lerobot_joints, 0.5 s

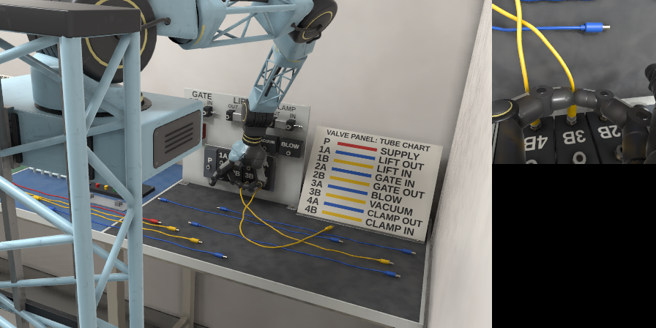R joints 23 82 39 77 -59 31 -52, 857 64 918, 15 17 -97, 3 98 18, 0, tips 0 -12 159, 30 95 177, 0 7 161, -30 95 176. Torso joints 827. Camera -487 -442 1528, 88 33 -34, 37 -93 6
{"j1.pos": 22.5, "j2.pos": 82.0, "j3.pos": 39.2, "j4.pos": 76.9, "j5.pos": -59.2, "j6.pos": 31.3, "j7.pos": -52.0, "grip.pos": 0, "thumb_x.pos": 0.0, "thumb_y.pos": -11.9, "thumb_z.pos": 158.6, "index_x.pos": 30.3, "index_y.pos": 94.6, "index_z.pos": 176.5, "middle_x.pos": 0.0, "middle_y.pos": 7.4, "middle_z.pos": 161.1, "ring_x.pos": -30.3, "ring_y.pos": 94.6, "ring_z.pos": 176.4, "t1.pos": 827.0}

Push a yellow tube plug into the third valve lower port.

{"j1.pos": 22.1, "j2.pos": 82.5, "j3.pos": 39.4, "j4.pos": 75.0, "j5.pos": -58.9, "j6.pos": 31.7, "j7.pos": -52.7, "grip.pos": 0, "thumb_x.pos": 0.0, "thumb_y.pos": 3.4, "thumb_z.pos": 148.1, "index_x.pos": 30.3, "index_y.pos": 94.2, "index_z.pos": 176.5, "middle_x.pos": 0.0, "middle_y.pos": -17.4, "middle_z.pos": 143.2, "ring_x.pos": -30.3, "ring_y.pos": 94.1, "ring_z.pos": 175.9, "t1.pos": 827.0}
